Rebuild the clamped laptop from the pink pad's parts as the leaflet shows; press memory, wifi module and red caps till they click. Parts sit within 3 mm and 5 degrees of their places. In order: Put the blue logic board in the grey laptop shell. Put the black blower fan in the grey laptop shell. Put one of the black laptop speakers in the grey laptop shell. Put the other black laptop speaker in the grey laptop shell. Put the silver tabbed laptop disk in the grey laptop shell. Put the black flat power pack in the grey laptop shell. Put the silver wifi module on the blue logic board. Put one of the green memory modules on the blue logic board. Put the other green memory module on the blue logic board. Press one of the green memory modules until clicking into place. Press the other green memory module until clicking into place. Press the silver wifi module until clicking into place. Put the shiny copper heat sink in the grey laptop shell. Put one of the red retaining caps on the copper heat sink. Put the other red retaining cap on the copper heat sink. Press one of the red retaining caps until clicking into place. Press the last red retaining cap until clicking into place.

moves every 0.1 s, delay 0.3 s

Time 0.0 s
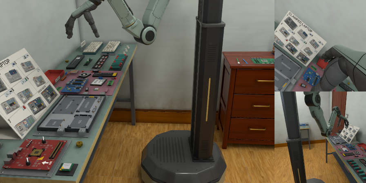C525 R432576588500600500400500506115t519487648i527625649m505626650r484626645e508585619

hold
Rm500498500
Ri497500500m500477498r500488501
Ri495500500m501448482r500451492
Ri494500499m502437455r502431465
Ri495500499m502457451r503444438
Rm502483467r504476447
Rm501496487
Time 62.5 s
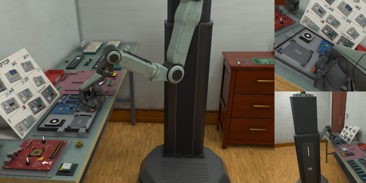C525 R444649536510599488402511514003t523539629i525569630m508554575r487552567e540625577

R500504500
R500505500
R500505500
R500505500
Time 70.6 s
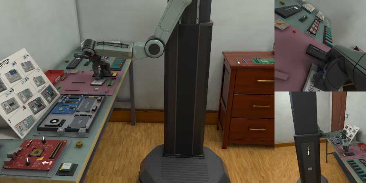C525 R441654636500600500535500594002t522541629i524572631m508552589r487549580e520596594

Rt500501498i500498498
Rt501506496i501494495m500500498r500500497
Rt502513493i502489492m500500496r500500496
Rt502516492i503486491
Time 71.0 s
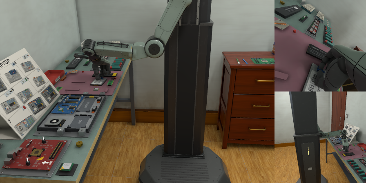C525 R441654636500600500535500594000t522544629i525565631m508552589r487549580e520596594

R500498500m500500496r500500497
R500496500t502516492i502485491m500500496r500500497
R500493500m500500496r500500497
R500489500i503484490m500500496r500501497
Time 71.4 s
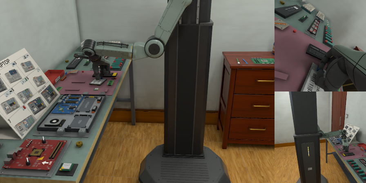C525 R441654636500600500535500594000t523545627i526563629m508552586r487549576e520596594

R500486500t503516491m500500496r500501497
R500483500
R500486500m500501497r500501497
hold
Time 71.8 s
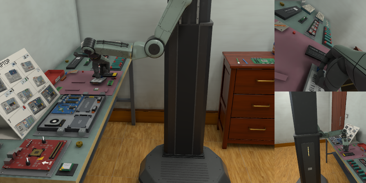C525 R441651636500600501535500594000t522545628i525563630m508552581r487549572e520596594

hold
Rm500501499r500501498
hold
R500496495500496500500
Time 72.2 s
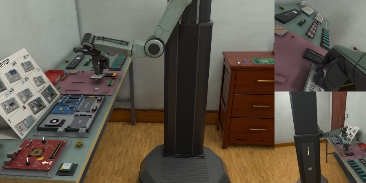C525 R441646636500600501535500594000t522545628i525563630m508553577r487550569e520595594

R500492487500491500500
R499490479500486500500
R499491472500481500500
R499494467501477500500
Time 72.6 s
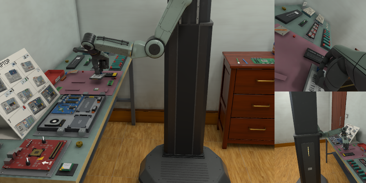C525 R441645634500600501531500595000t522545628i525563630m508554576r487551567e520596593

R498495464501475500500
R499496463500474500500
R499497463500474500500
R499497463500474500500
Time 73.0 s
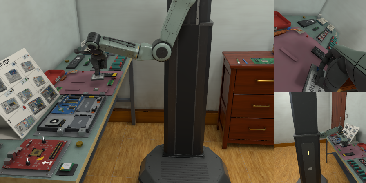C525 R440642621500600502501498600000t522545628i525563630m508554576r487551567e528599589

R498497462500474500500
R498498462500474501500
R499498463499474501500
R499499463499474500500
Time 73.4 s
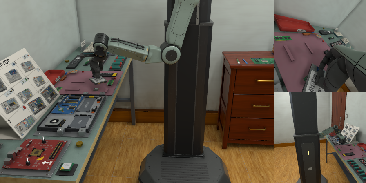C525 R439640605500600503461497592000t522545628i525563630m508554576r487551567e538602586

R498499463499474501500
R498499463499474501500
R498499462499474501500
R499500462499473501500
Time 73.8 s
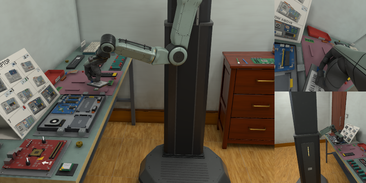C525 R438639588498600503428497570000t522545628i525563630m508554576r487551567e545604585

R499500463499473501500
R498500464499474501500
R498500463499474500500
R498500462499474500500
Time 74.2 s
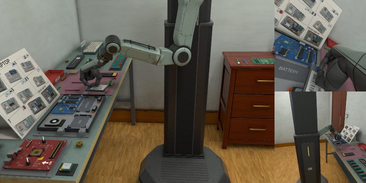C525 R437639572496600502407495536000t522545628i525563630m508554576r487551567e550604585

R497500463499474501500
R498501463499474501500
R498501463499474500500
R498501463498474500500
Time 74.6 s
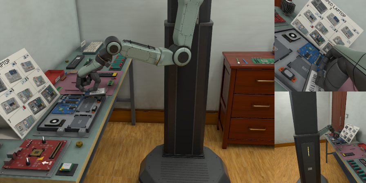C525 R436639555495600501400495497000t522545628i525563630m508554576r487551567e550604584

R497501463498473500500
R497502463498473500500
R497502463498474500500
R498502463499474500500
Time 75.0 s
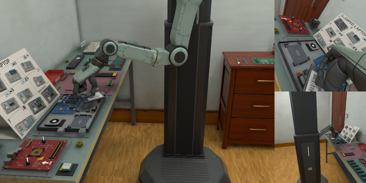C525 R435640541494600499407494463000t522545628i525563630m508554576r487551567e545604582

R498503463499474500500
R498504463498474500500
R498504464498475500500
R497505468499477500500
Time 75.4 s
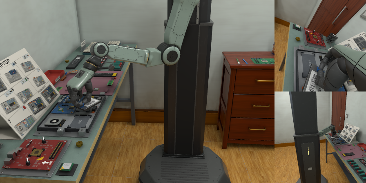C525 R434641522495600495433493426000t522545628i525563630m508554576r487551567e535601579

R498506473499480499500
R498507479499485499500
R499510486499490500500
R500509493499495500500
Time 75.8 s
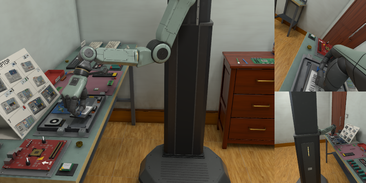C525 R433644507496600493464492407000t522545628i525563630m508554576r487551567e523596573

R500504498
hold
hold
R499501501
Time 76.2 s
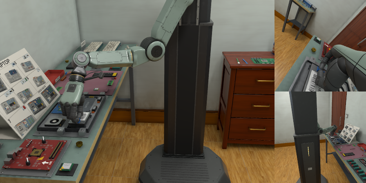C525 R432647502498600491477491403000t522545628i525563630m508554576r487551567e516592569

R498502502
R499503501
R500504500
R500504500
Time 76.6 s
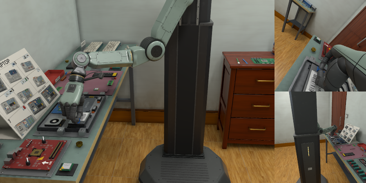C525 R432648502498600491477491403000t522545628i525563630m508554576r487551567e516591569

R500504500
R500503500
R500503500
hold
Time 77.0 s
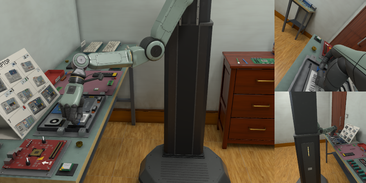C525 R432650502498600491477491403000t522545628i525563630m508554576r487551567e515591569

hold
hold
Rt502509496i502492495
R501499500t500500499i500499500
Rt500499500i500501500
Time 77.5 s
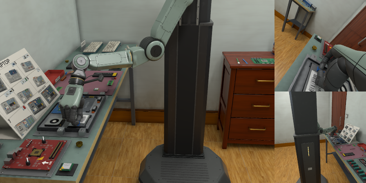C525 R432651502498600491477491403000t522545628i525563630m508554576r487551567e515591569

R500498501i499501500
R500491501t500499500i500501500
R500483504500502500500t500499500i500501500
R502482517501510500500t500495500i499505500m500500501r500500501
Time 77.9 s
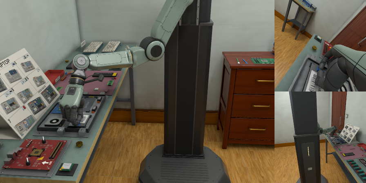C525 R432651502498600491477491403000t522545628i526564631m508554576r487551567e515591569

R504486531501518499500t500492500i498510499m500499506r500498506
R505489543500525499500t500492501i498510500m500500507r500497508
R505491552501529500500t500496501m500500507r500497508
R505493557502532500500t500499500m500500507r500499506
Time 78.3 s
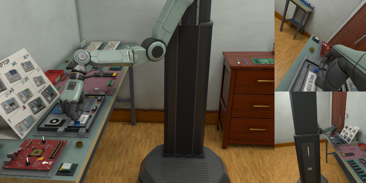C525 R432645505497600492470491405000t522542628i526567631m508554576r487551567e518593571

R505495559501534499500m500499506r500500504
R505496560501534499500m500499504
R505497560502534499500r500500501
R505498560502534499500r500500501
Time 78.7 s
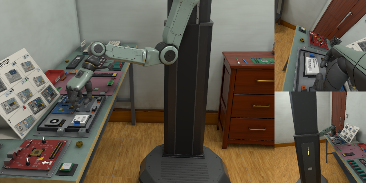C525 R434641527495600494434492425010t522535629i524576631m508553585r487548577e535601580

R505499560502534499500
R504499560502535499500
R504499560501535499500
R505499560501534499500
